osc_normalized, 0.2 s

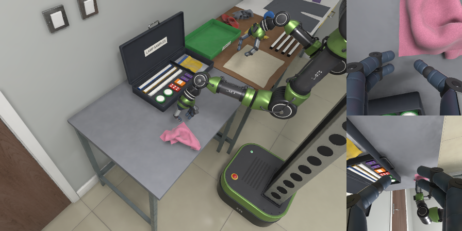R 466 -109 1036, 13 58 -80, -98 21 -1, 41, tips 0 -29 146, 12 28 146, -12 28 147. L 493 372 868, -1 -2 -100, 35 93 -2, 30, tips 0 24 145, 12 -23 146, -12 -23 146. Base. Camera 115 1000 1761, 37 -52 -77, -77 -63 5

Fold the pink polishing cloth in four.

[-0.079, -0.011, -0.040, 0.061, -0.004, -0.018, 0.36, 0.000, 0.000, 0.000, 0.000, 0.000, 0.000, 0.000, 0.000, 0.000, 0.003, -0.001, -0.033, -0.008, 0.005, 0.021, 0.52, 0.000, 0.000, 0.000, 0.000, 0.000, 0.000, 0.000, 0.000, 0.000, 0.000, 0.000, 0.000]
